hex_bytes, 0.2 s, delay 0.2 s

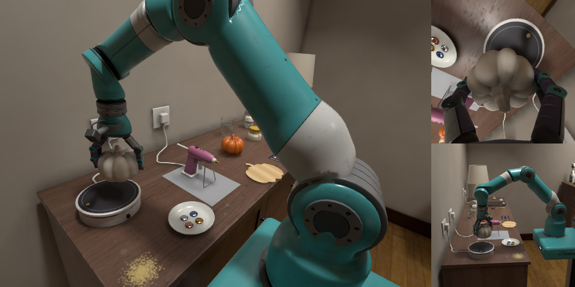R -218 270 460, 0 100 0, -100 0 5, 89, tips 0 -54 122, 10 49 123, -10 50 123. Camera 400, 3 40 92, 100 -7 0

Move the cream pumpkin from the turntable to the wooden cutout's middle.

7E87D47E07FE80181E4C4800800800800800800800800800
